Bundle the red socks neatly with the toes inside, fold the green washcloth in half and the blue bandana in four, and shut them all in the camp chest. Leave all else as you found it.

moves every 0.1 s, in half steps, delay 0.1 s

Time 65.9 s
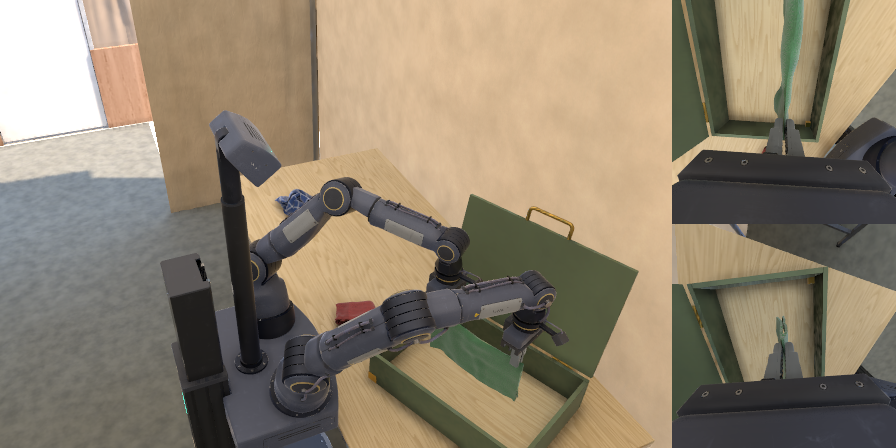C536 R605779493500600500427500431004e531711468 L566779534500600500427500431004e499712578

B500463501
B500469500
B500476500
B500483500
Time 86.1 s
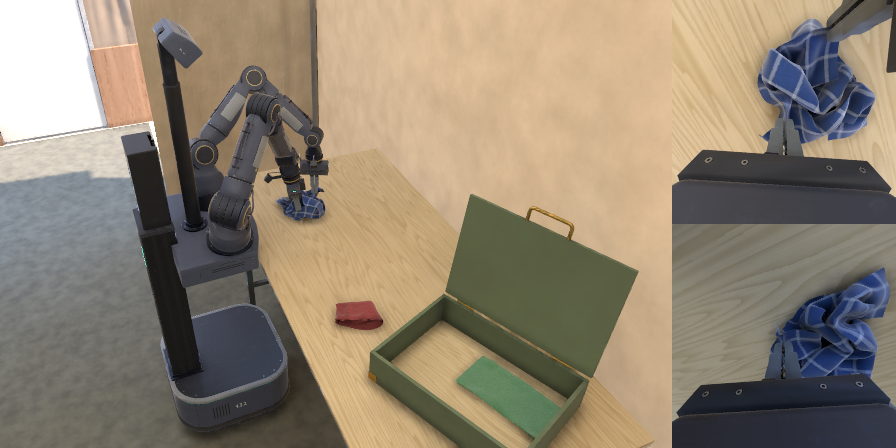C536 R462828735515599501487501599002e439706694 L477828765499599486400500508002e420721789

R523398486497480503500 L516396504502494501500
R528398486497476501500 L519398506502494501500
R531400483497472501500 L524400506502494501500
R536402482495470502500 L526402506502492501500
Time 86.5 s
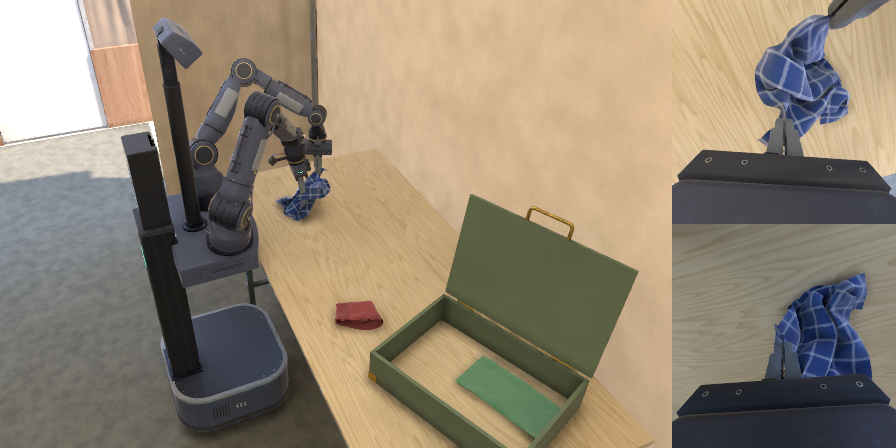C536 R467806732513599501471503596002e441698676 L481806766499599487400500504002e413713786

R539410479495468502500 L526408506504492502500
R542414478495464502500 L527414509504492502500
R544422477495464502500 L527424509504490502500
R543432479495464502500 L526434511502490501500
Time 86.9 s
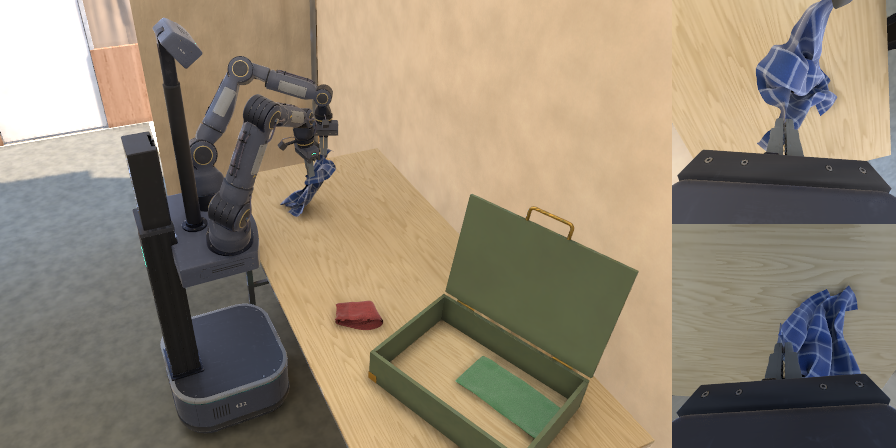C536 R476786728511599501448505586002e442695663 L487786768499599489400499498002e411709783

R545442480495464502500 L525440508502492501500
R545448480497464503500 L524446510504492502500
R548452479497462503500 L525452508504490500500
R548456479497464503500 L523458507504490500500
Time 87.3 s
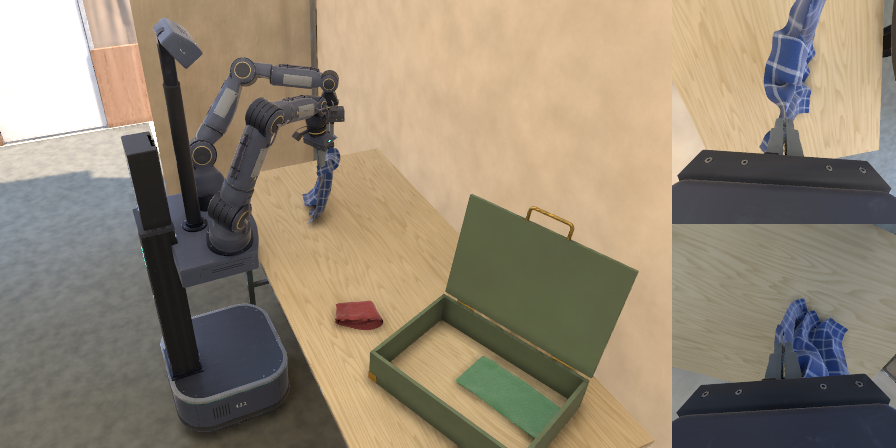C536 R486774724509600501427506569002e444695657 L492774771499600491400498491002e414709780

R547460481497464503500 L520460509504490500500
R549464482497462503500 L520462509502490501500
R551468482497462501500 L521468507502492501500
R551472482497464501500 L519472506504492500500
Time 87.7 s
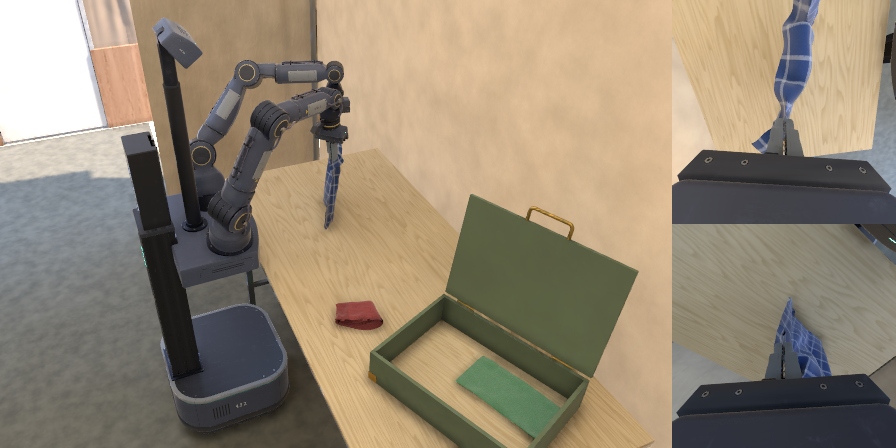C536 R496766720506600501412505546002e448696655 L497766773499600493401498484002e418711777

R551474482497464501500 L517474505504492500500
R551476482497464503500 L517476507503490499500
R553480483497464503500 L517480505502490501500
R554482486499464502500 L516482504504490502500
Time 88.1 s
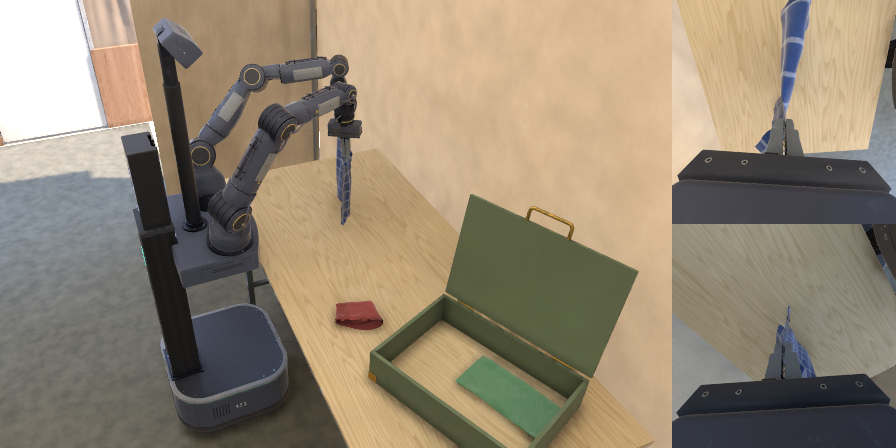C536 R508761717504600500402504522002e453699656 L501761774500600495403499477002e423713774

R556484485499462502500 L516484504504492500500
R556486485499462502500 L516484504503492499500
R554488486499462502500 L514486504503490499500
R556488486499462502500 L512488503504490500500
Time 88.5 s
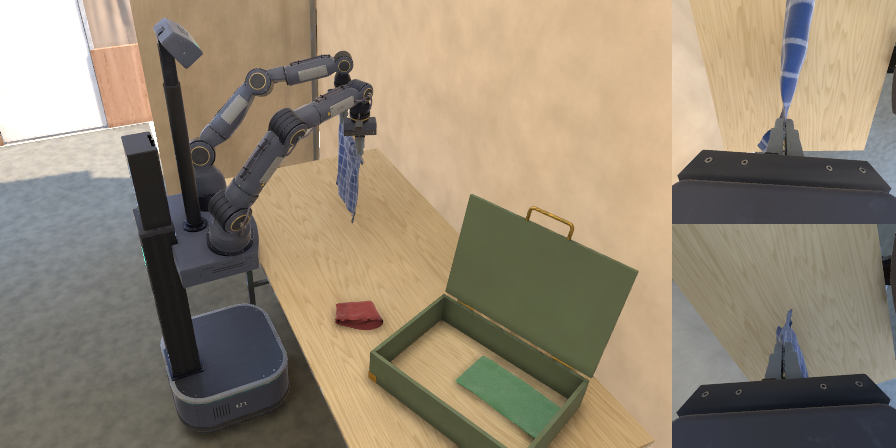C536 R520758714502600500400502495002e460704659 L505758775500600497404499471002e428716771

R555490488499464502500 L513490501504492500500
R552490489499468502500 L511492500503492499500
R543492490499472502500 L508494501503492499500
R530494491498480499500 L503494503502494501500
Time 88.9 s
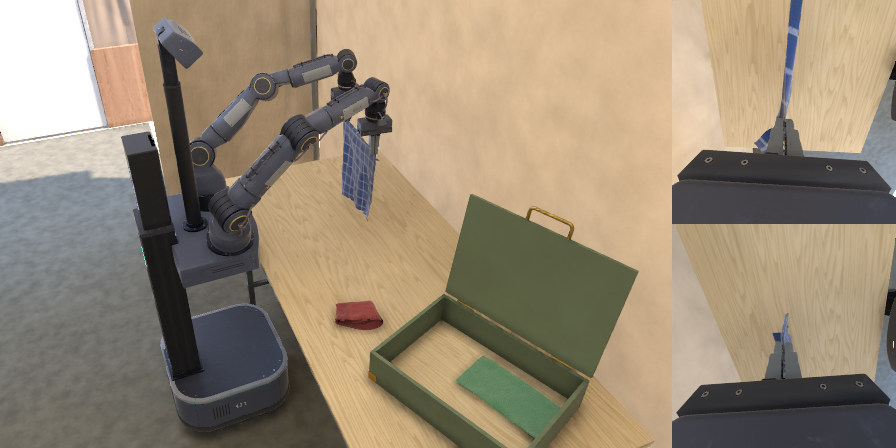C536 R531756712500600501405500469002e469712664 L508756775501600499406500465002e432719768

R515498491498490499500 L498496504
hold
hold
hold
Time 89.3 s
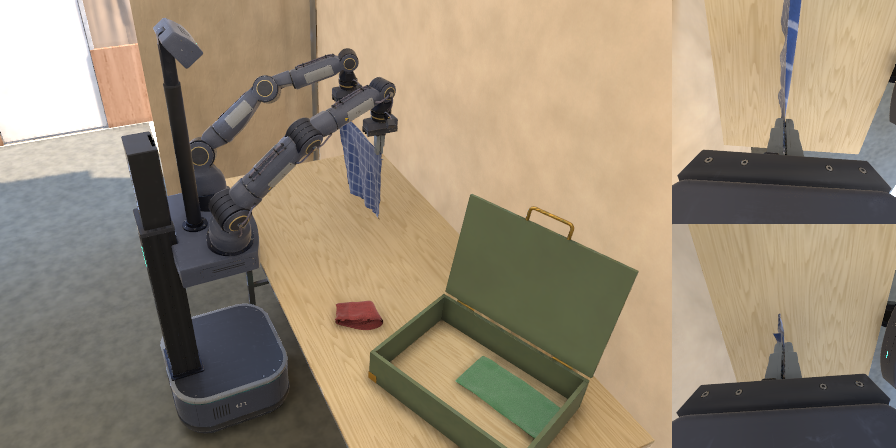C536 R534756711499600501407499462002e472716667 L509756775500600499407500463002e434721767

hold
hold
hold
hold
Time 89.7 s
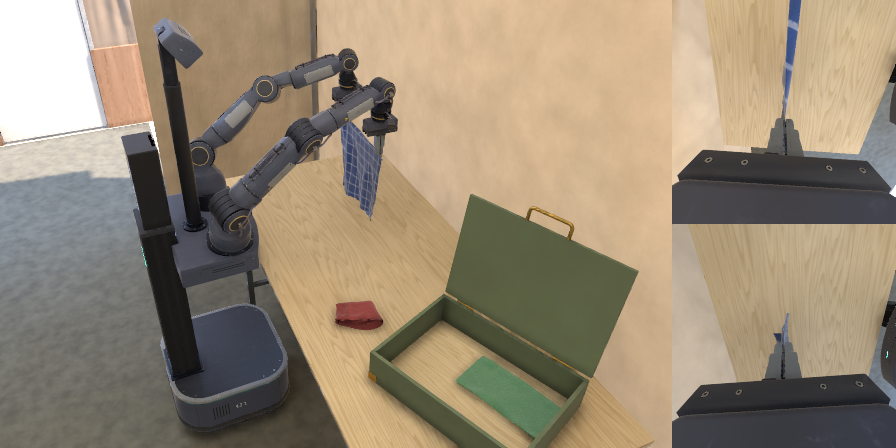C536 R534756711499600501407500462002e472716667 L509756775500600499407500463002e434721767

hold
hold
hold
hold
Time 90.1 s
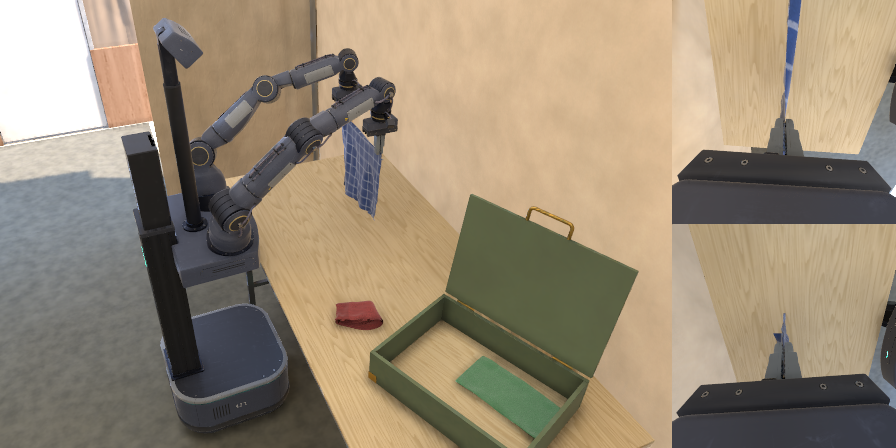C536 R534756711499600501407500462002e472716667 L509756775500600499407500463002e434721767

hold
hold
hold
hold
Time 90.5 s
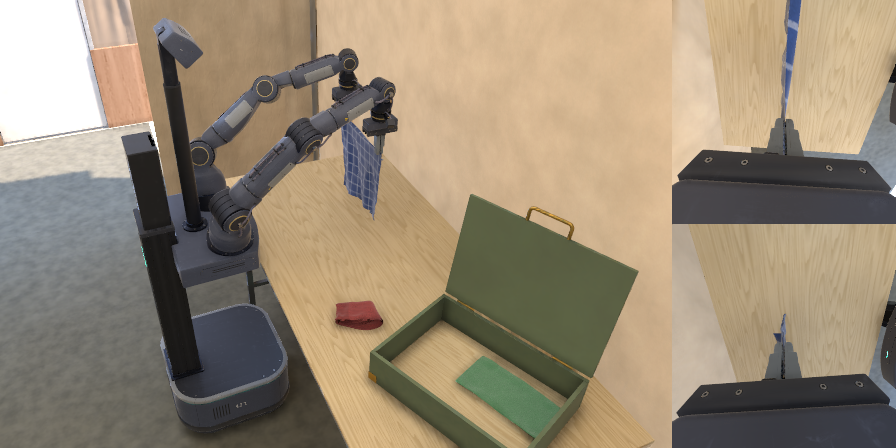C536 R534756711499600501407500462002e472716667 L509756775500600499407500463002e434721767

hold
hold
hold
hold
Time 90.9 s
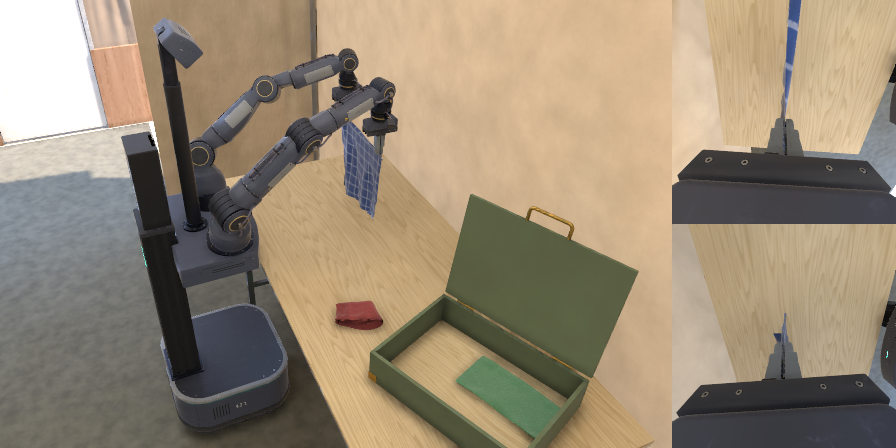C536 R534756711499600501407500462002e472716667 L509756775500600499407500463002e434721767

hold
hold
hold
hold
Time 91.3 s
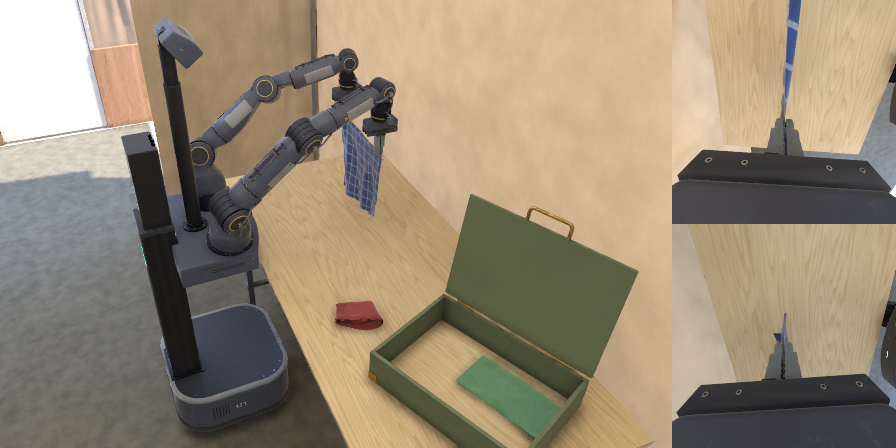C536 R534756711499600501407500462002e472716667 L509756775500600499407500463002e434721767

hold
hold
hold
hold
R516510503501502492500 L513508510505500493500
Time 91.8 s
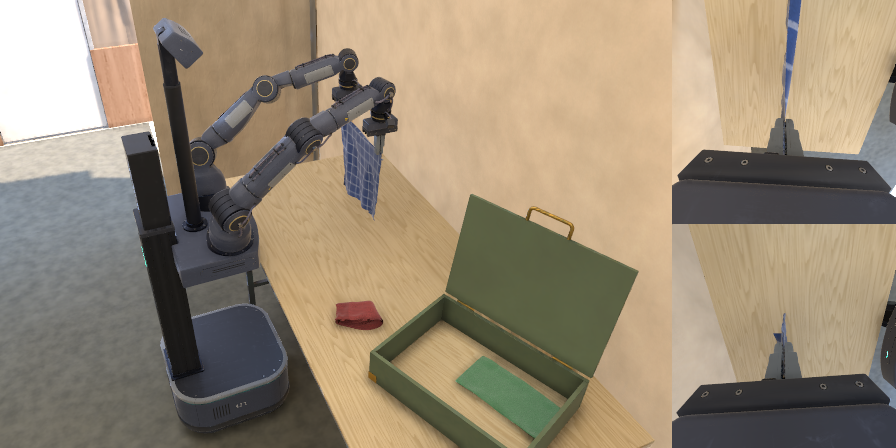C536 R534756711499600501407500462002e472716667 L509756775500600499407500463002e434721767

R538524512504502484500 L535518519508500486500
R562540522508502475500 L562530528509500478500
R573552527510502472500 L573536533512500472500
R556560521509502473500 L556546526513500475500
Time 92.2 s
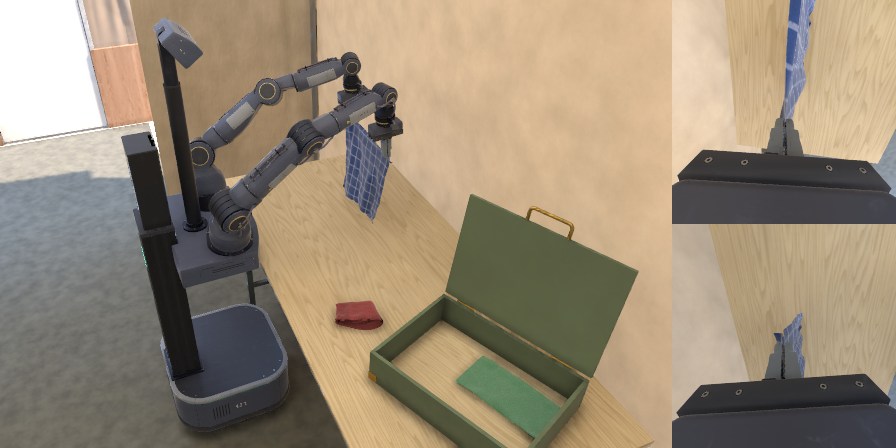C536 R544762715511599505408513463002e473717668 L519760779512599504408512464002e436723766

R523558507506502481500 L521550513510500482500
R477548488501500492500 L472546495503498493500
R439538474498500504500 L435538479498498504500
R419532466495502511500 L413532470495500511500
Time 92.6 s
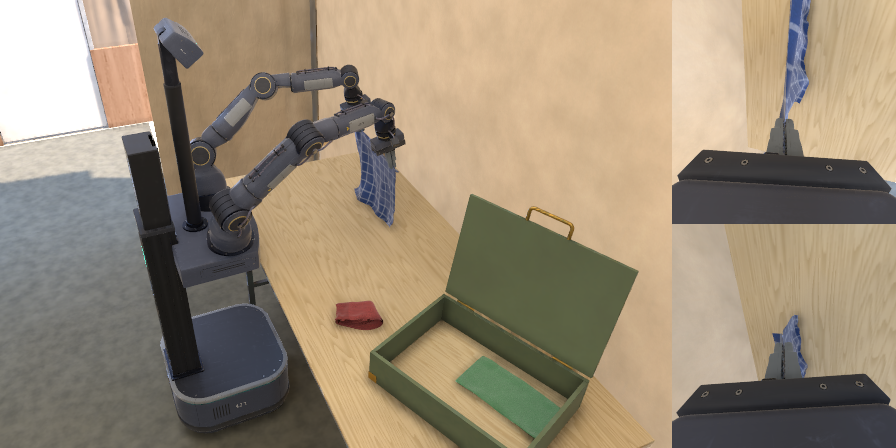C536 R546774716520598508410522463002e473716663 L521770779521597508409522464002e431719771

R410532462493502517500 L404532466493500517500
R405532462492502518500 L400532464492500518500
R400536460492502518500 L392536463494500519500
R401540461493502517500 L394542464495500517500
